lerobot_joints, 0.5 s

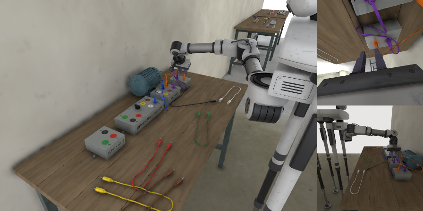R joints 72 108 -101 84 -105 87 -79, 744 -420 133, 2 -56 -83, 100 2 1, 24. Torso joints 593. Base. Camera 232 741 646, 44 -73 -52, -86 -52 0
{"j1.pos": 71.7, "j2.pos": 108.0, "j3.pos": -100.9, "j4.pos": 83.5, "j5.pos": -104.6, "j6.pos": 87.0, "j7.pos": -78.6, "grip.pos": 22, "t1.pos": 592.8, "forward.pos": 0.0, "left.pos": 0.0, "turn_left.pos": 0.0}

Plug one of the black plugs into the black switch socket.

{"j1.pos": 81.5, "j2.pos": 110.0, "j3.pos": -99.8, "j4.pos": 98.8, "j5.pos": -98.0, "j6.pos": 96.2, "j7.pos": -54.9, "grip.pos": 27, "t1.pos": 592.8, "forward.pos": 0.0, "left.pos": 0.0, "turn_left.pos": 0.0}
